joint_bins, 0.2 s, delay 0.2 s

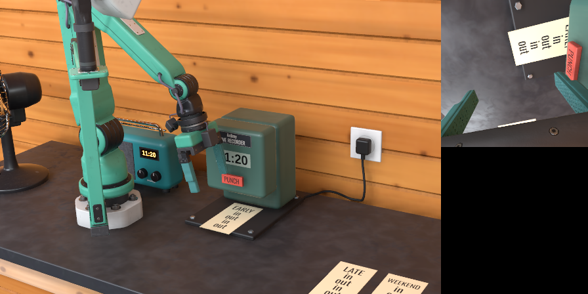R joints 39 -10 141 36 6, 231 -189 149, 19 -15 -97, 70 71 2, 110. Camera -34 -1751 789, 18 93 -34, 98 -20 -4

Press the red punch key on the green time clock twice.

122 133 129 123 134 255
